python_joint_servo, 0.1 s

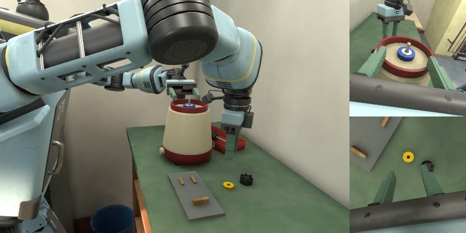R joints 128 25 -126 85 -65 69 86, 534 -175 112, 0 0 -100, 62 78 0, 46. L joints 74 46 -60 94 -37 55 -73, 483 85 205, -7 -99 -16, -100 8 0, 75. Torso joints 490. Base. Camera 221 -726 399, 25 92 -30, 97 -25 3
right.servo_j([2.226, 0.439, -2.199, 1.476, -1.130, 1.197, 1.506])
right.gripper.move(0.046)
left.servo_j([1.294, 0.795, -1.045, 1.646, -0.652, 0.966, -1.273])
left.gripper.move(0.075)
torso.move(0.490)
base.move(0.000, 0.000, 0.000)

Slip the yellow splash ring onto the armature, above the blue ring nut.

right.servo_j([2.126, 0.442, -2.181, 1.466, -1.214, 1.151, 1.419])
left.servo_j([1.293, 0.795, -1.056, 1.643, -0.671, 0.969, -1.280])
